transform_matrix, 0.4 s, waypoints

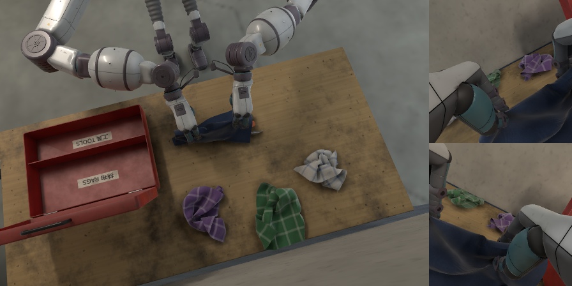R 875 -96 886, 31 10 -94, 95 -8 30, 0, tips 21 43 152, 30 65 155, 7 61 153. L 886 66 903, 29 -16 -94, -95 9 -31, 0, tips 21 -42 153, 30 -59 154, 6 -59 153. Base. Camera 1272 -104 2020, -29 6 -96, 30 95 -4
right matrix: 0.048 0.949 0.311 0.875 0.991 -0.084 0.104 -0.096 0.125 0.303 -0.945 0.886; gripper: 0.000; thumb: 0.021 0.043 0.152; index: 0.030 0.065 0.155; middle: 0.007 0.061 0.153
left matrix: -0.132 -0.948 0.289 0.886 -0.983 0.088 -0.162 0.066 0.128 -0.306 -0.944 0.903; gripper: 0.000; thumb: 0.021 -0.042 0.153; index: 0.030 -0.059 0.154; middle: 0.006 -0.059 0.153
base: 0.000 0.000 0.000

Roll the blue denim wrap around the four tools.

right matrix: 0.059 0.977 0.207 0.881 0.990 -0.084 0.115 -0.095 0.130 0.198 -0.972 0.870; thumb: 0.023 0.056 0.148; index: 0.029 0.054 0.150; middle: 0.006 0.061 0.152
left matrix: -0.120 -0.974 0.191 0.894 -0.984 0.091 -0.152 0.066 0.131 -0.206 -0.970 0.884; thumb: 0.023 -0.057 0.148; index: 0.029 -0.049 0.150; middle: 0.006 -0.057 0.152
base: 0.001 0.000 0.000
